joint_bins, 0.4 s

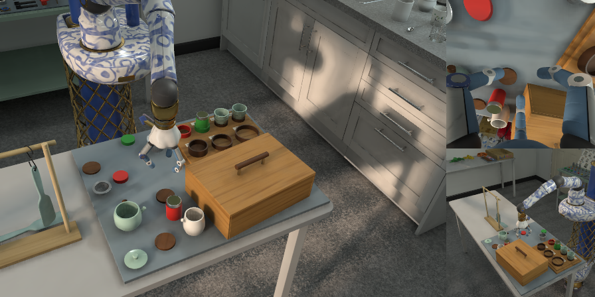R joints -22 64 -32 73 35 53 -101, 625 38 100, -1 -1 -100, 9 100 -2, 61, tips 0 -39 140, 33 19 140, -33 19 140. Torso joints 591. Base. Camera 1551 -265 979, -68 36 -64, 43 90 6

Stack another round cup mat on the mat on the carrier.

154 173 136 58 125 141 110 110 128 128 128 128 128 128 128 128 128 128 128 128 128
